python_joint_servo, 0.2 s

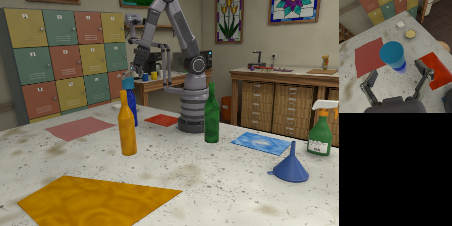R joints 28 18 141 -84 45 -29, 206 -268 287, -16 -71 -68, -97 23 -1, 88. Camera 1031 778 481, -70 -66 -29, -68 74 -5
arm.servo_j([0.486, 0.310, 2.460, -1.474, 0.786, -0.500])
arm.gripper.move(0.088)

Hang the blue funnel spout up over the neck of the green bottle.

arm.servo_j([0.310, 0.328, 2.451, -1.183, 0.881, -0.445])
